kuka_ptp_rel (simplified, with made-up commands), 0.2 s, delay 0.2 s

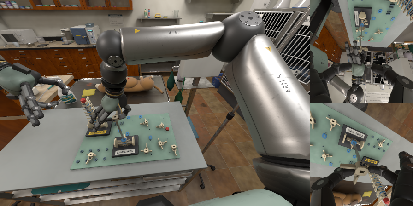R joints 119 7 -96 99 -68 24 75, 461 108 274, 5 23 -97, -41 89 19, 26, tips 0 -23 129, 23 88 140, 0 21 131, -23 88 140. L joints 141 61 -121 96 -74 63 -49, 482 264 395, -8 -69 -71, 99 -11 0, 40, tips 0 30 129, 23 -102 129, 0 -28 130, -23 -103 129. Torso joints 783. Base. Camera 137 -12 636, 73 -14 -67, -18 -98 0

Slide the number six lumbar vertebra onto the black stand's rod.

R: PTP_REL {A1 -2.83, A2 0.32, A3 -4.05, A4 9.17, A5 3.72, A6 -19.66, A7 6.28}
R: GRIP(12.2)
L: PTP_REL {A1 0.00, A2 -0.05, A3 -0.16, A4 -0.21, A5 -0.08, A6 0.10, A7 -0.27}
L: GRIP(40.1)
